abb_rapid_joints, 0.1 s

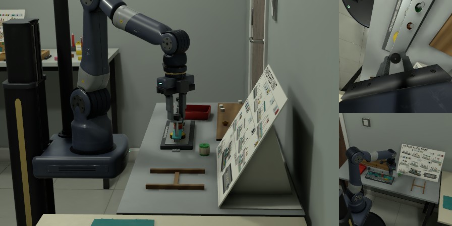R joints 34 15 93 0 73 16, 370 -212 104, 0 0 -100, 77 63 0, 34. Torso joints 340. Base. Camera 464 -1880 570, -7 96 -27, 100 6 -2
MoveAbsJ [34.4,14.6,92.5,0.0,72.8,16.2], vmax, fine, tool0;
g_MoveTo 33.6;
Set_torso [340.2];
Set_base [0.0,0.0,0.0];

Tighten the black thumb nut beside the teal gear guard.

MoveAbsJ [34.4,14.6,92.5,0.1,72.8,-10.5], vmax, fine, tool0;
Set_base [0.2,-0.1,0.0];
